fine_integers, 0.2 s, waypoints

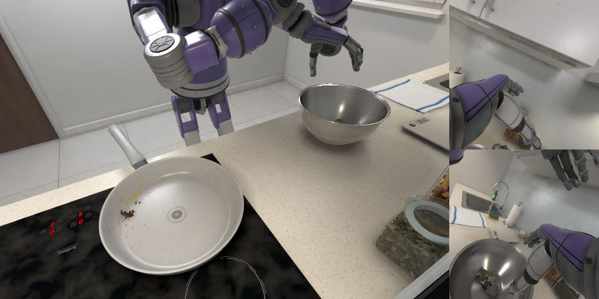R 453 186 231, 15 30 -94, 66 68 32, 89, tips 15 -5 124, 21 98 126, 4 98 125, -13 99 122. L 481 192 430, 65 -64 -40, -75 -61 -25, 96, tips 15 12 123, 21 -106 124, 4 -106 125, -13 -107 122. Camera 901 -370 486, -70 34 -63, 46 89 -3
45349,18553,23104,11277,28474,5284,8862,1503,-518,12416,2097,9844,12569,418,9843,12539,-1267,9875,12179,48076,19153,43037,20884,-12203,15434,9600,1504,1197,12309,2111,-10565,12424,396,-10618,12530,-1255,-10691,12154

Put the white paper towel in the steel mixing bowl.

done
